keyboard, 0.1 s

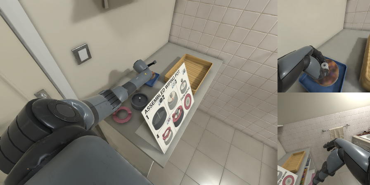R 499 316 85, -24 61 76, 89 -18 42, 96, tips 17 -13 122, 29 106 123, 6 107 125, -18 107 121. L 76 628 742, 46 87 17, 33 1 -94, 18, tips 17 -31 123, 25 -66 125, 6 -64 124, -14 -43 56. Base. Head 38 49. Camera 695, 0 76 65, 100 0 0

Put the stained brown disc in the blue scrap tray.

L> f2 x15 thumb 0 -1 0
